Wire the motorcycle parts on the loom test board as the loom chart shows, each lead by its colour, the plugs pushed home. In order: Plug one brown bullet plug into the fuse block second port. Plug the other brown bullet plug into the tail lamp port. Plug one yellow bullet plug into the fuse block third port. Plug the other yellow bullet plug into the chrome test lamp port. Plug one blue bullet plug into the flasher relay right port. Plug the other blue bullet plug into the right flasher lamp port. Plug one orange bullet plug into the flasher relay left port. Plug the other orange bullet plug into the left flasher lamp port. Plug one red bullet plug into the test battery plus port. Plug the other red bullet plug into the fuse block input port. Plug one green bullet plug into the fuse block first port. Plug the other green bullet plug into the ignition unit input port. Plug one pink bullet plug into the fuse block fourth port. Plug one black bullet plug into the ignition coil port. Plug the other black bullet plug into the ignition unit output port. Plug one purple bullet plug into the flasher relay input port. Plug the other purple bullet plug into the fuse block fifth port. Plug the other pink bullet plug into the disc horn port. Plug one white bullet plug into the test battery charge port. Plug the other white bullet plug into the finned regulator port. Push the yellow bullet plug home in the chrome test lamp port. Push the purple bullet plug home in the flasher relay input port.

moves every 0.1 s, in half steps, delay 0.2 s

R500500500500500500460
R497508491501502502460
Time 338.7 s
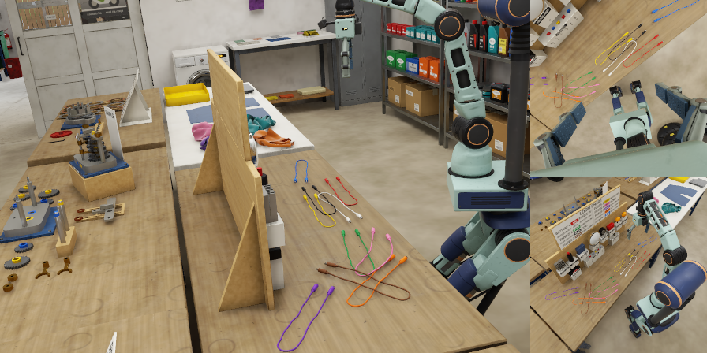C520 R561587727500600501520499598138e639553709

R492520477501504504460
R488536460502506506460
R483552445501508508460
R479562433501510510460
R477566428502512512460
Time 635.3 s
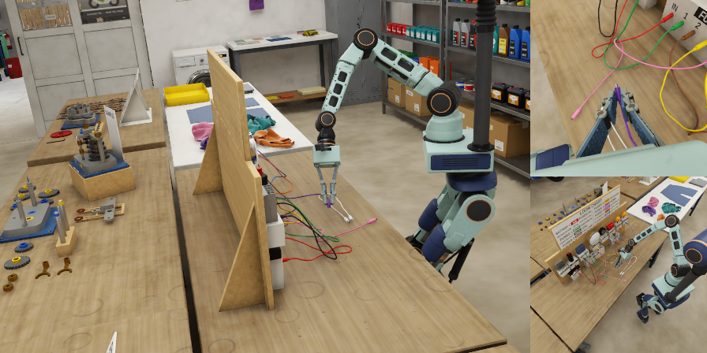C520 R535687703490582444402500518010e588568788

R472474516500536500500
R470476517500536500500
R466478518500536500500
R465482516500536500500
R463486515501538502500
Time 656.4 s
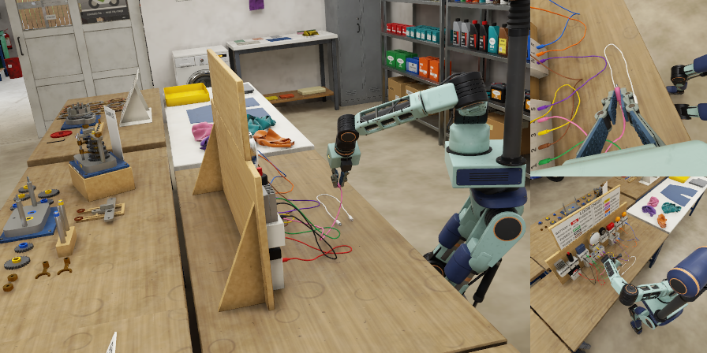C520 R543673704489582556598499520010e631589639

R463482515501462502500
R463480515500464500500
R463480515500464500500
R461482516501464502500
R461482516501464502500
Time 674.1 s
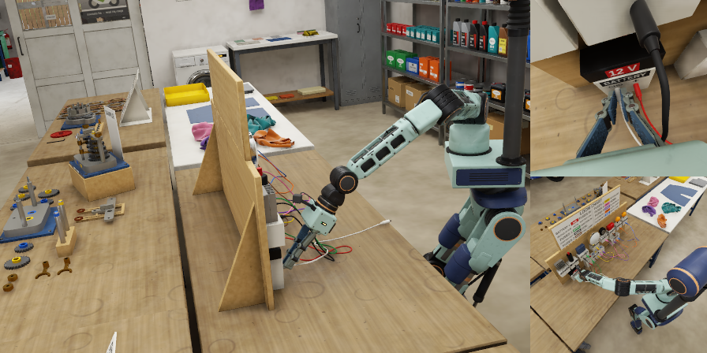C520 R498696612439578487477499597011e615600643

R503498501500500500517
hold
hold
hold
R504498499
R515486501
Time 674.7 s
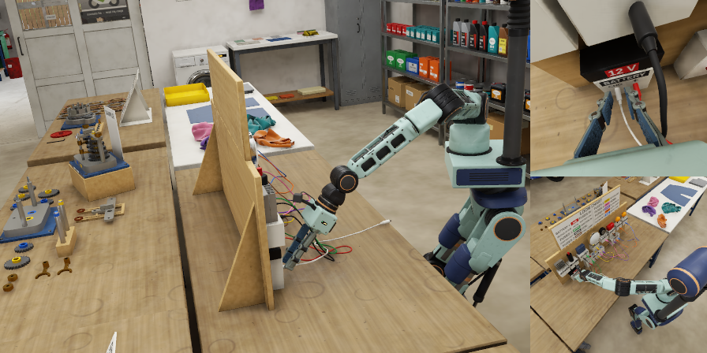C520 R498696612439578487477499597028e616599643

R531472504e532468493
R549452506
R562436508
R572428513
R574434518501504497500
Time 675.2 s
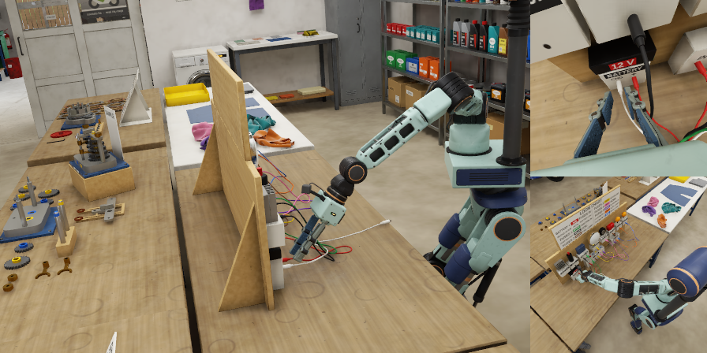C520 R508685613439578486477499597028e625587643

R569448520501518497500
R559464522501530497500
R548478517502536499500
R538484518502538499500
R536490519502540499500
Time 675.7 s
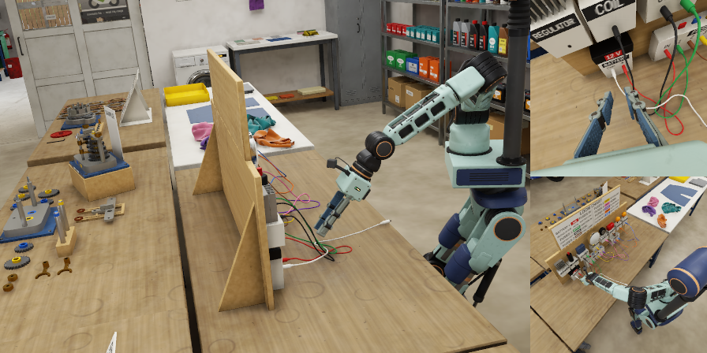C520 R526673618438579497495500600028e648582638

R533494520502540499500
R533496522500538500500
R532500525500538500500e529554479
R532502525502538499500
R532506525502538499500e507530491
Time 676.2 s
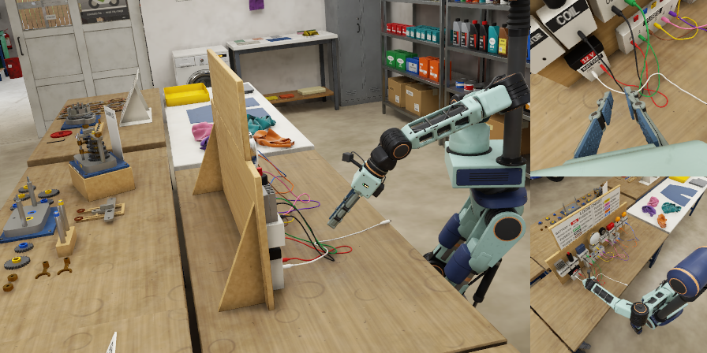C520 R535671625442579519531500595028e660596631

R529506528500538500500e499514496
R528506531499536498500
R525506529501536497500
R526506531501538497500
R524508532500538500500
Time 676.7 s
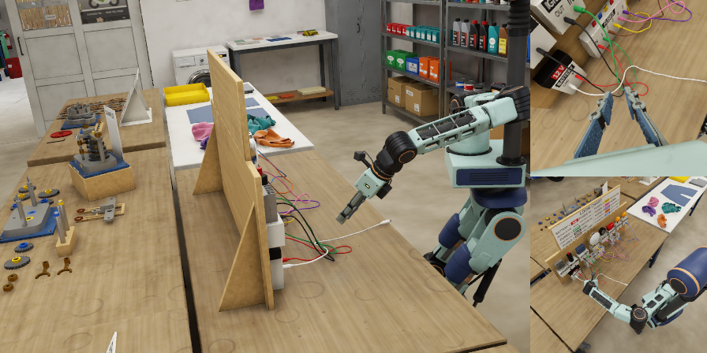C520 R544672632452579538562500578028e660603629

R524508532500538500500
R524508532499536498500
R522508533499536498500
R521508535499538498500
R521510535499538498500e472518499
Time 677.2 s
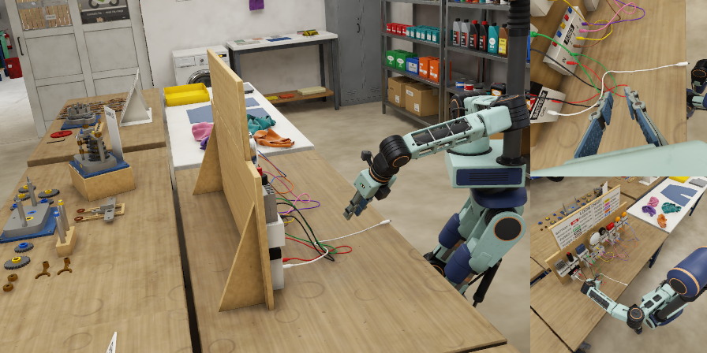C520 R550674641469580552586500552028e656607628

R521510535500538500500e477518500
R523510534500538500500e473512501
R520508533499536498500e473508503
R521510535499536498500e472506504
R521508535500538500500e472508504
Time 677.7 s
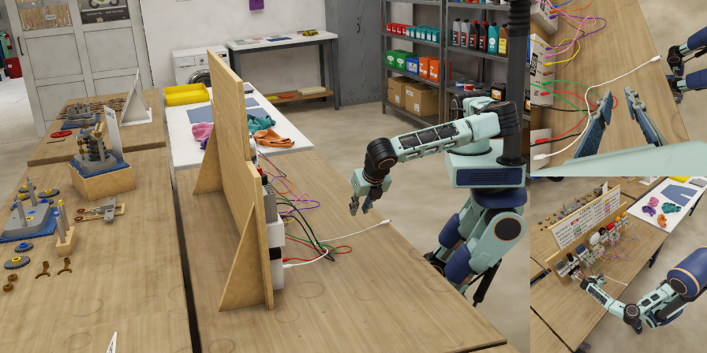C520 R556677651489580559598500518028e649611628

R521508535498536501500
R521508535497536499500
R521510537499538498500
R521510537500538500500
R523510536500538500500
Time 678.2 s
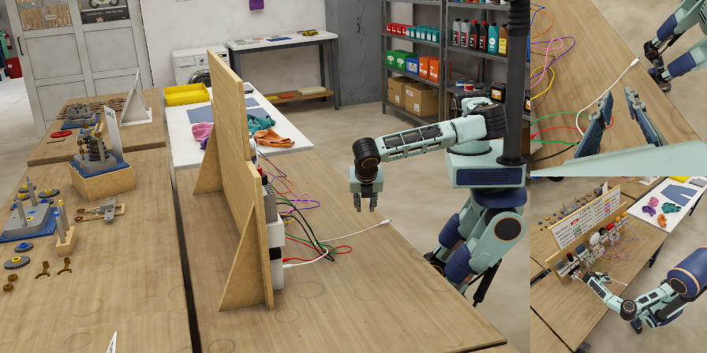C520 R562679661510581558598500483028e641612630

R523508536500536500500e470506506
R522508539499536498500e473506507
R522510539498538501500e471504508
R520510538500538500500e472502510
R521510537500536500500e474502509
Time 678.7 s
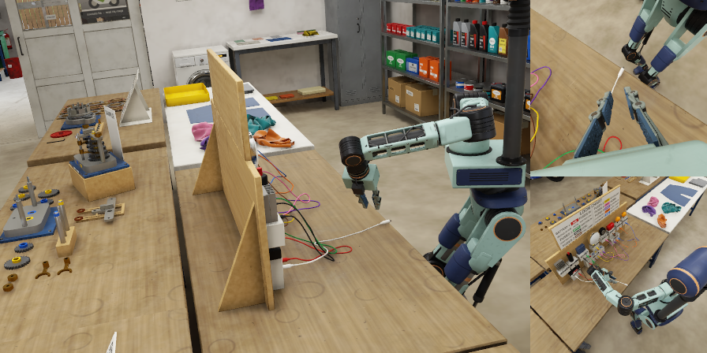C520 R568682671530581550586500449028e634613631

R522510539500536500500e475502509
R522510539500536500500e472504510
R522512539500538500500e470506511
R522514539500538500500
R524514538498536501500
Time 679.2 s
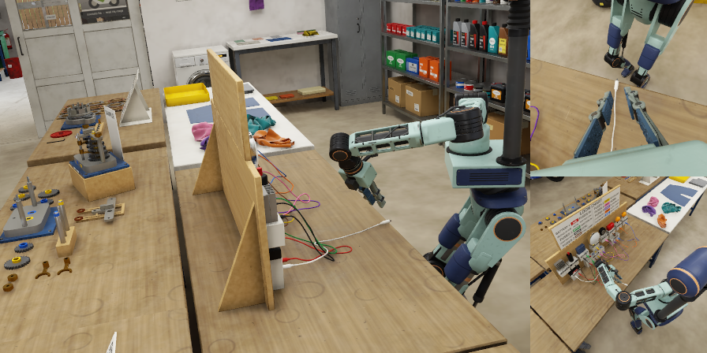C520 R574685682545581537563500422028e627614634

R521516535498532501500
R519516529500528500500
R511520519500518500500
R507524513500510500500
hold
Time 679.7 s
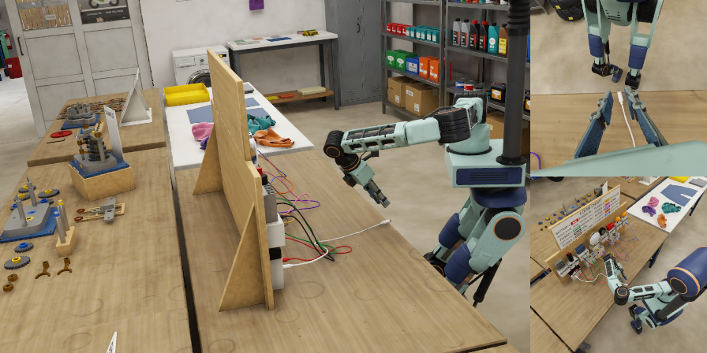C520 R579690690553582522539499408028e620614637

hold
R500500500
hold
R500504500
R502518499e503520497
R503536501500496500500e501526497
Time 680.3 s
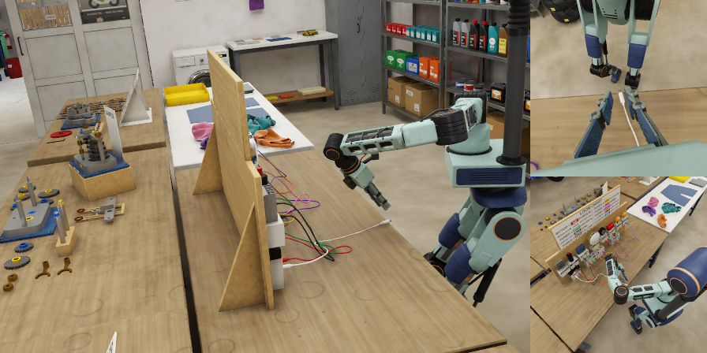C520 R580692691554582521537499407028e619615637

R501546502e503524497
R501548502500496500500e501528497
R501542502500496500500e499524496
R500534500
R500524500
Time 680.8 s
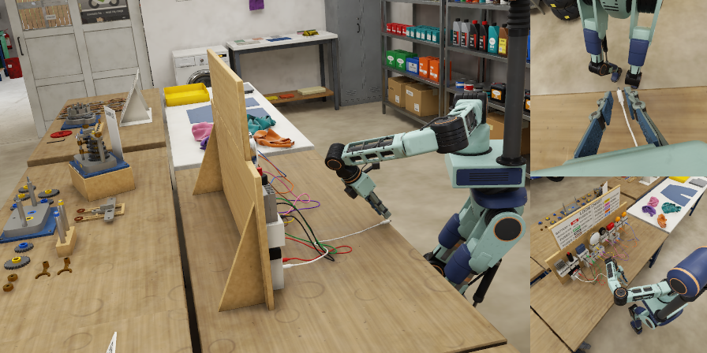C520 R580702691553581523540500408028e619623637

R500512500
R500506500
hold
R500502500500500500472
hold
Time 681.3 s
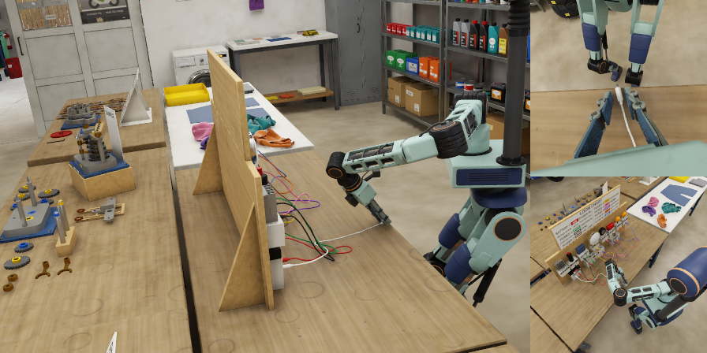C520 R580707691553581523541500409028e618624637

hold
hold
hold
hold
hold
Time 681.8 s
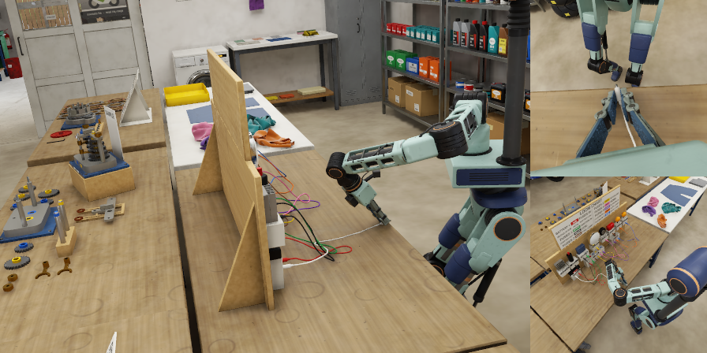C520 R580707691553581523541500409011e618625637

hold
R500478500500498500500
R499456498501494502500
R497446492501482502500
R495444487502470499500e542478481
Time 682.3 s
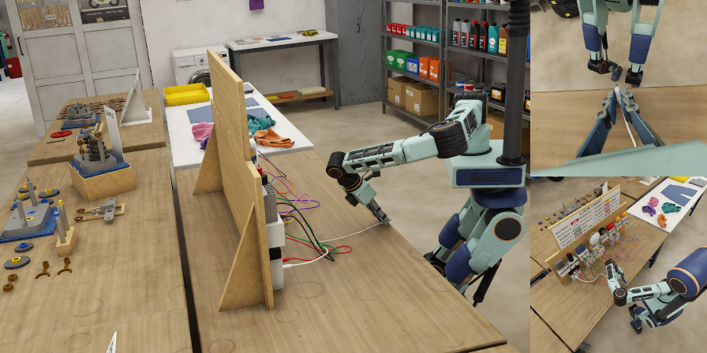C520 R580704691553582524542500409010e620621637

R491446480504466499500e548486479
R486452471503464501500
R482458466503464501500
R478462461503464501500
R477468457503464501500
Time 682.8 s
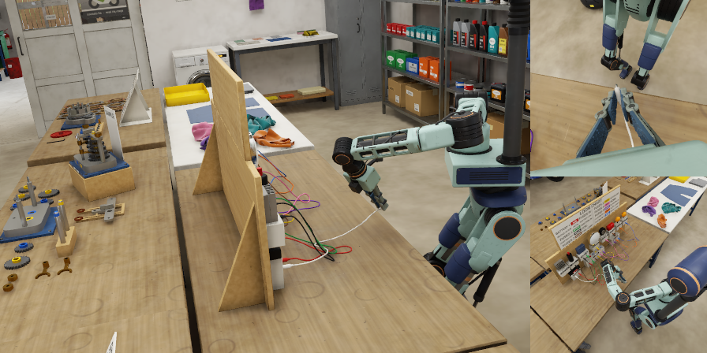C520 R577689686542582539566502425011e632615632

R476470455501462502500
R474474456501462502500
R473476454501462502500e532498493
R473478454501464502500
R473478454501464502500
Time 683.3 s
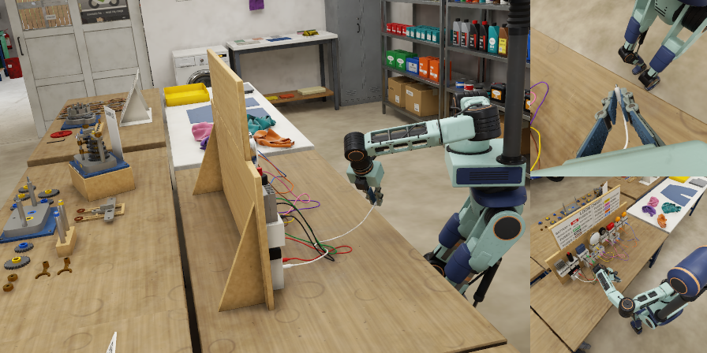C520 R571681674524582552588504453010e642612630

R474480456501464502500
R473482454501462502500
R473482454501462504500
R473484452499462504500
R473484454499464503500
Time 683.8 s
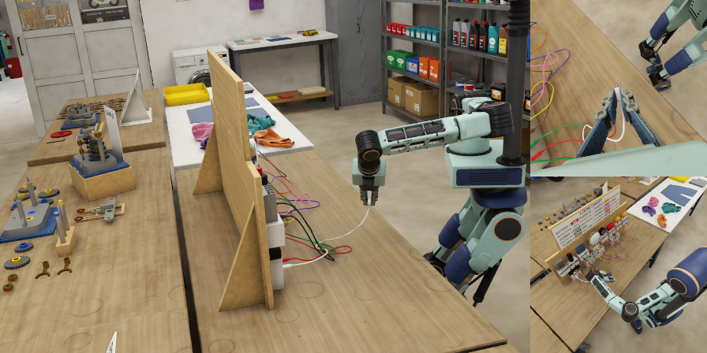C520 R563675661503581558599505487011e649610629

R474484456499464503500e523494498
R474484456499464503500e523496498
R472484457499464503500
R472484457499462503500
R472484457499462503500
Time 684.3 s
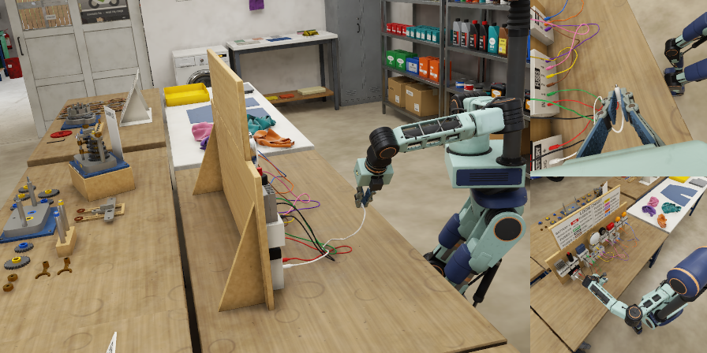C520 R556670649482581555597508521011e655607628

R474482456499464504500
R472482457499464503500
R473484459499462503500
R470484457499462503500e512482504
R472482457499462503500e510482505
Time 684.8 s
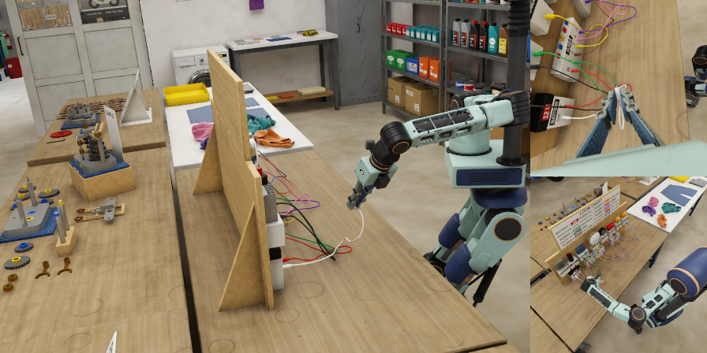C520 R548666637462581544584509554011e660602630

R471482459499464503500e504462511
R471482459497464503500e497448516
R471482459496462501500
R470484457498462501500
R469484460498464501500
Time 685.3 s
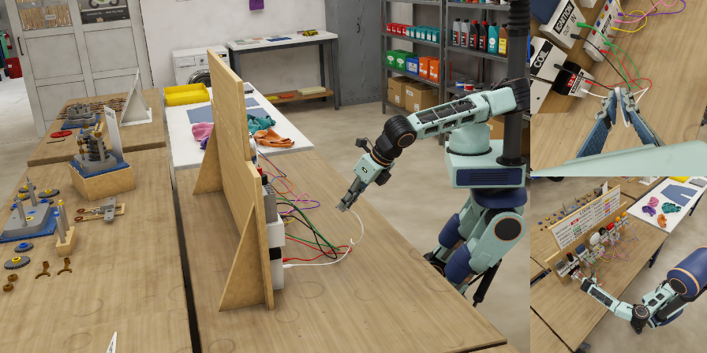C520 R540661625448581527559512580011e660592633

R468484458496462501500
R467484461496462501500
R467486461496462501500
R465490459496464501500
R463490460496464501500
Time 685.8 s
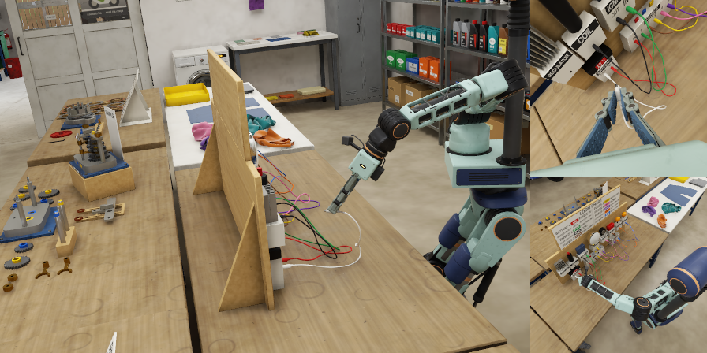C520 R532657614442581506528513595011e653582638

R461492461498462501500
R460496463497462499500
R456502465496464499500
R451512470496470499500e432500524
R451522475498478501500
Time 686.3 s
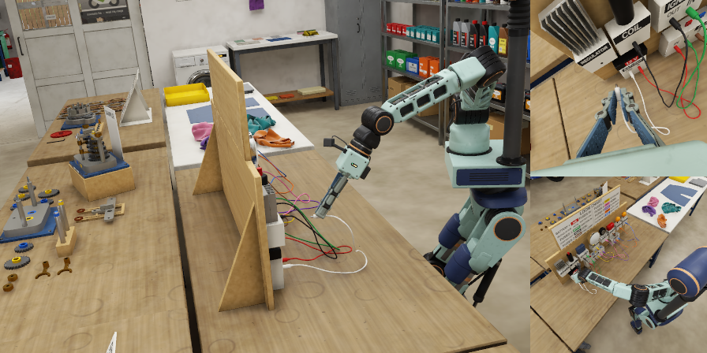C520 R521655603444581484494515599011e637574645

R461528484498486501500
R474522492
R487512498
hold
hold
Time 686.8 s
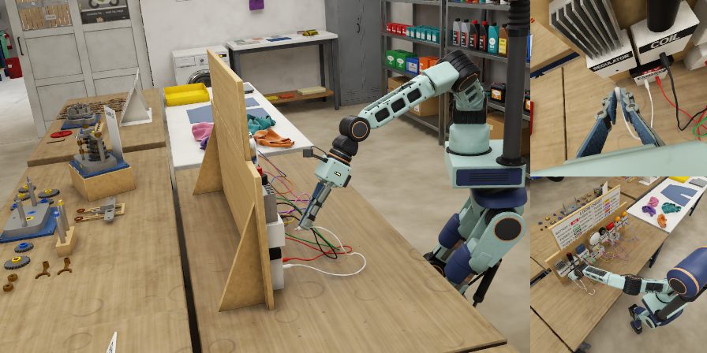C520 R511661598447581475479516596011e626579647

hold
hold
R484502503
R468502507
R468502505
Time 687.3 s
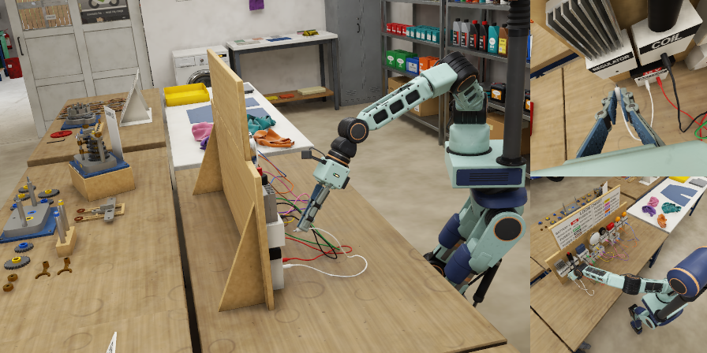C520 R510661598446581475479516596011e625580647

R477500502499500498500
R482500498
R482502498
R483500495
R482496496
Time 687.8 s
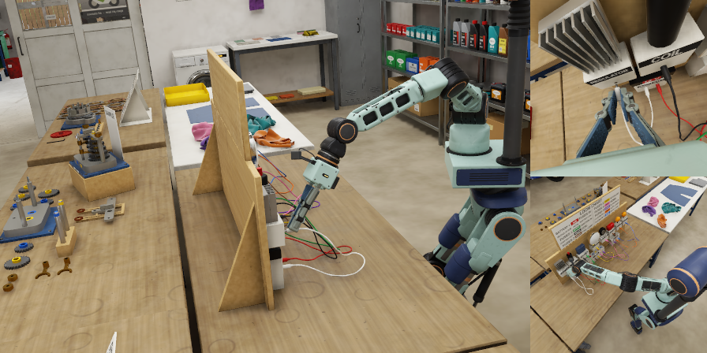C520 R503661598447581475480516597011e619584648

R477496495
R475496496
R477496495
hold
hold
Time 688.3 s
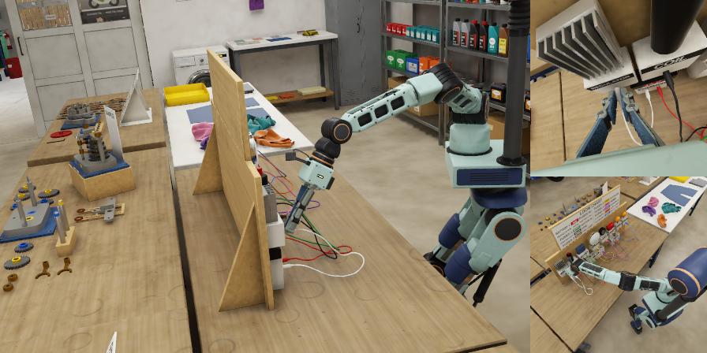C520 R500661598449582476480516597011e615587649

hold
R493498498
R503498501
R503498501
R503498501
hold
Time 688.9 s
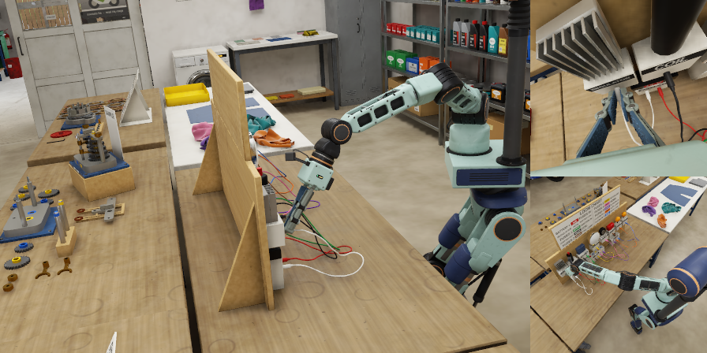C520 R500661598447581475480517596011e617585649

hold
R503498501500500500515
hold
hold
hold
hold
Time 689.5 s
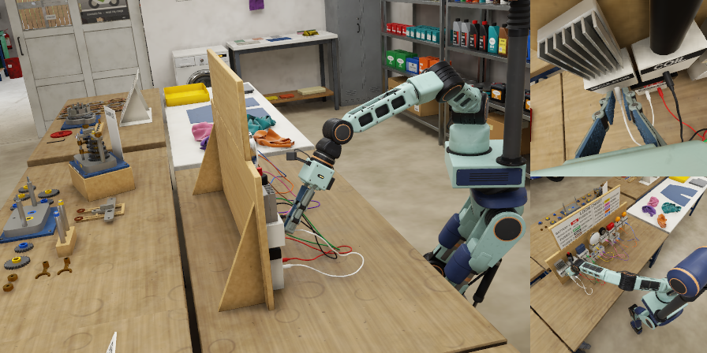C520 R501661598447581475480517596026e617585649

hold
R507494502
R520482503
R531470517503500501500
R533464539
R525466565504500501500e534444520
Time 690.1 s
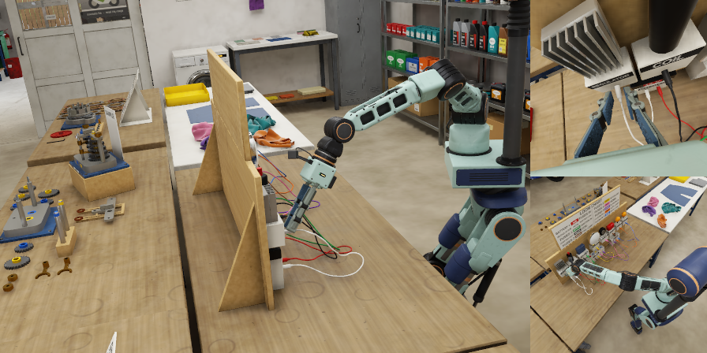C520 R504658599447581475480517596026e621580649

R512476587506500500500e523450528
R500486596507500502500e508454535
R490492603507500502500e497460539
R485494601507500502500e491466539
R481498598e486472539
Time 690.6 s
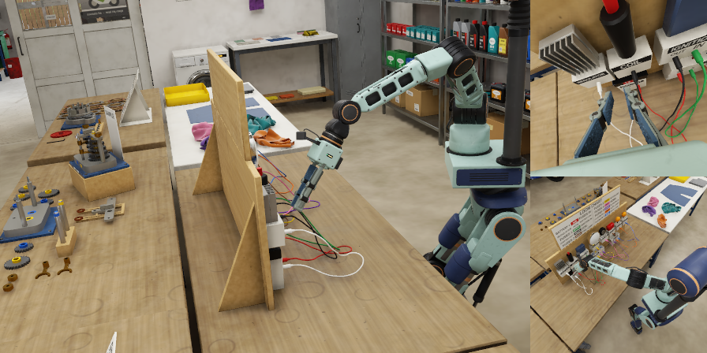C520 R507652620445581478479512597026e626566658

R482500600506502500500e484476539
R480500600507502502500e482478540
R481500598507500502500e482480540
R481500598507500502500e480482541
R480500600505500502500e479484543
